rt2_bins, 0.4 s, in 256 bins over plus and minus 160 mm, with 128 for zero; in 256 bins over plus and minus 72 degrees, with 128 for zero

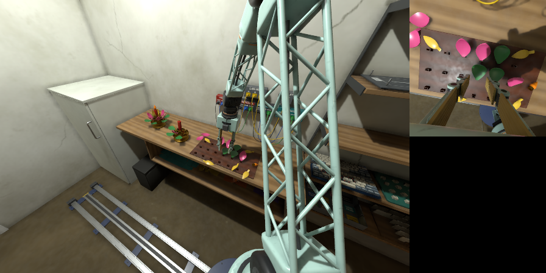R 661 -178 74, -3 3 -100, -71 -70 0, 52. Base. Head -20 37. Camera 62 181 682, 75 -27 -60, -34 -94 0

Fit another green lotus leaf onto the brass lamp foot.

0 128 128 125 128 128 128 179 128 128 128 128 128
